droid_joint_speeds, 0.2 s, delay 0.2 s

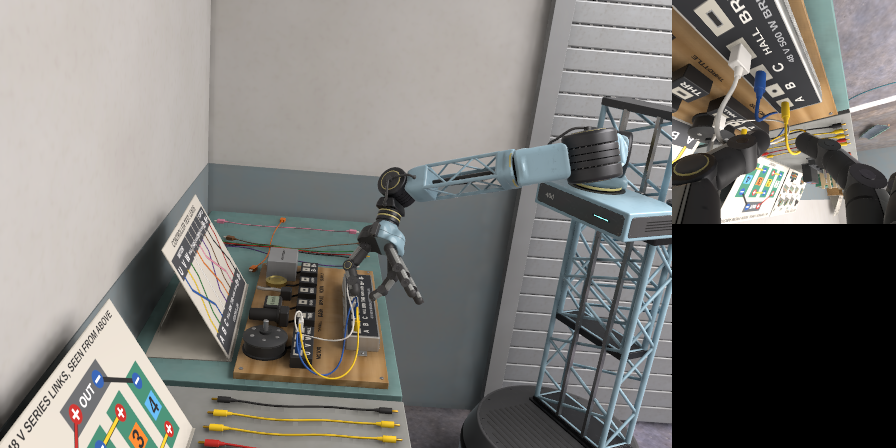R joints -45 80 -71 102 -57 -79 -14, 850 115 965, 45 44 -78, -63 77 6, 26, tips 0 -27 176, 30 125 157, 0 22 178, -30 122 159. Torso joints 626. Base. Camera 1528 1372 1612, -40 -86 -32, -92 39 8

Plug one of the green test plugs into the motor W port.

[0.14, -0.06, -0.23, 0.22, -0.44, -0.12, 0.21, 0.85, 0.000, 0.000, 0.000, 0.000, 0.000, 0.000, 0.000, 0.000, 0.000, 0.000, 0.000, 0.000, 0.005, 0.000, 0.000, 0.00]
